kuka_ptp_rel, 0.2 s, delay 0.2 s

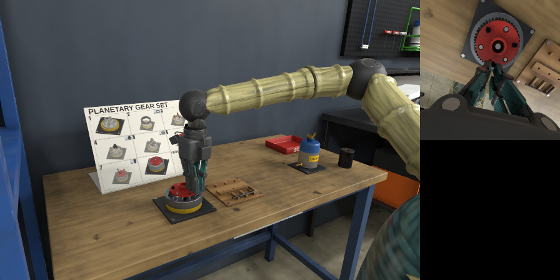R joints 122 30 68 105 -64 -80 -119, 690 -31 95, -1 -1 -100, 10 -99 1, 8. Torso joints 470. Base. Camera 66 376 473, 77 -56 -31, -58 -81 3

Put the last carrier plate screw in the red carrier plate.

PTP_REL {A1 -0.13, A2 0.09, A3 0.04, A4 0.35, A5 -0.32, A6 0.84, A7 0.28}
GRIP(0.0)
